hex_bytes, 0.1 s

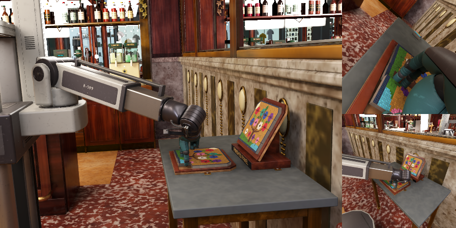R 35 379 1288, -2 98 20, -6 -20 98, 46, tips 15 15 122, 23 76 123, 6 76 123, -7 29 65, -17 31 57. Base. Camera 410, -1 16 99, 100 4 0

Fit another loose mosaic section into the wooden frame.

8048057FE80080080080D7F77F08018008008008008008008018007ED800800800800800800
